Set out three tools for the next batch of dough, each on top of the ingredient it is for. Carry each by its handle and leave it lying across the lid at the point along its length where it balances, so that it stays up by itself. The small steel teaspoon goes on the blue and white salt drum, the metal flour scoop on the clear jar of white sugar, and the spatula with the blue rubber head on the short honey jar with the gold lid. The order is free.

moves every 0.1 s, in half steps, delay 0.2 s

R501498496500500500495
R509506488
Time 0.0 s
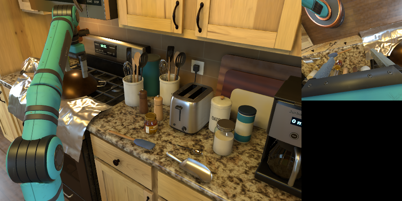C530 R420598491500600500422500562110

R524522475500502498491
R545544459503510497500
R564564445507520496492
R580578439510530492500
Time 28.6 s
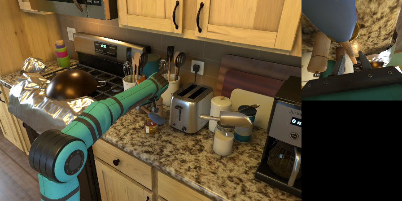C530 R486660524466580550417500444042

hold
R500476498
R500452498
R499420496
R492400492
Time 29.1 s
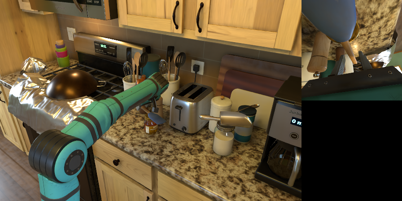C530 R486659524466580550417500444042

R474394478
R454398460
R431424443
R420450432
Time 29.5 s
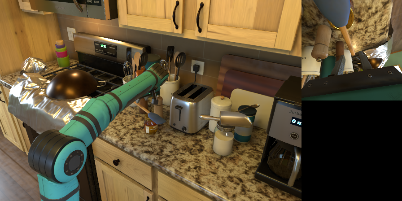C530 R484646523466580550417500444042

R416476429
R423490435
R435496444
R449498455
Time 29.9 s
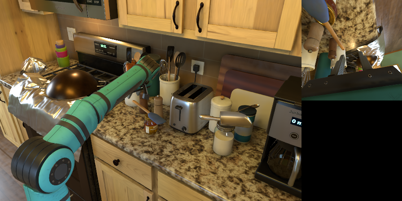C530 R473638513467580550417500444042

R468498470
hold
R492498492
hold
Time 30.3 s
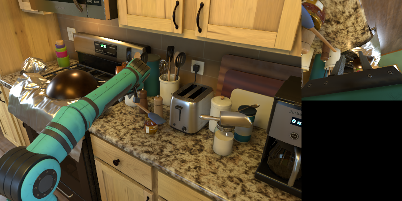C530 R465638507467580550417500444042

hold
hold
hold
hold
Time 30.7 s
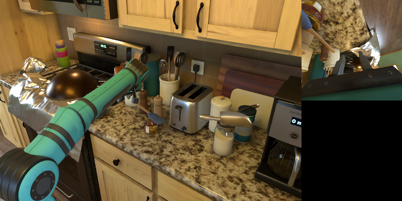C530 R464638506466580550417500444042

hold
hold
hold
hold
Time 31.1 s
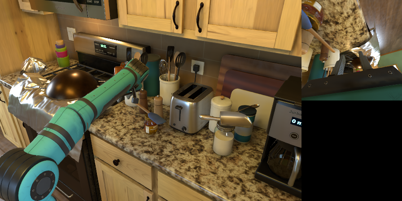C530 R464638506466580550417500444042

hold
hold
hold
hold
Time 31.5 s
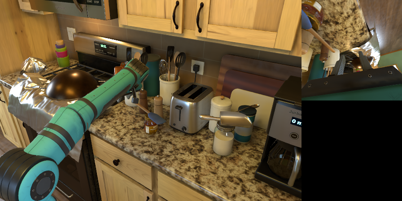C530 R464638506466580550417500444042

done
